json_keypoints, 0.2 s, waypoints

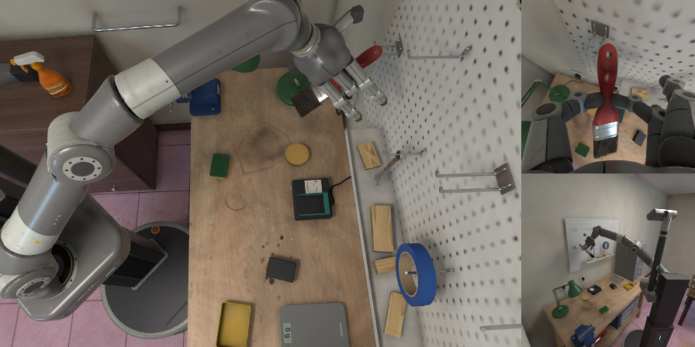R 348 790 624, 33 53 -78, 87 -48 4, 13, tips 0 -21 157, 30 94 176, 0 15 160, -30 94 176. Camera 537 329 1281, -25 23 -94, 74 67 -4
{"arm": {"points": [308.8, 727.0, 718.2, 333.7, 798.2, 623.5, 362.1, 782.4, 624.7], "thumb": [0.0, -20.7, 157.1], "index": [30.3, 94.4, 176.2], "middle": [0.0, 15.1, 160.3], "ring": [-30.3, 93.9, 176.0]}}

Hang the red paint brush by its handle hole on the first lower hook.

{"arm": {"points": [306.0, 728.8, 717.4, 337.8, 796.5, 623.1, 355.2, 786.7, 624.0], "thumb": [0.0, -9.1, 152.4], "index": [30.3, 95.2, 176.0], "middle": [0.0, -8.8, 141.4], "ring": [-30.3, 94.0, 175.9]}}
